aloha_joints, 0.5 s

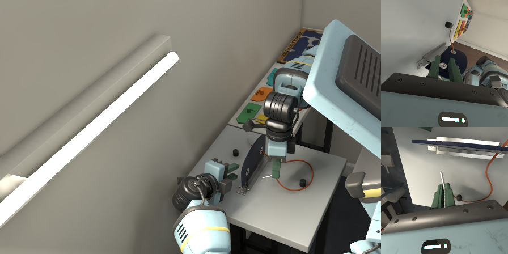R joints 142 13 -92 101 -71 81 -110, 432 39 70, -3 14 -99, 31 -94 -14, 5. L joints 107 44 -71 91 -42 60 -155, 544 79 62, -13 -92 -37, -1 -38 93, 22. Torso joints 294. Base. Camera 123 891 969, 44 -65 -63, -86 -50 -9
[1.867, 0.770, -1.246, 1.593, -0.739, 1.044, -2.709, 0.20, 2.470, 0.220, -1.608, 1.770, -1.245, 1.406, -1.920, 0.04, 0.294, 0.000, 0.000, 0.000]

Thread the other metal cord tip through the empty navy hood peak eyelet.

[1.864, 0.769, -1.247, 1.591, -0.739, 1.045, -2.713, 0.20, 2.492, 0.287, -1.638, 1.761, -1.238, 1.372, -1.697, 0.00, 0.295, 0.000, 0.000, 0.000]
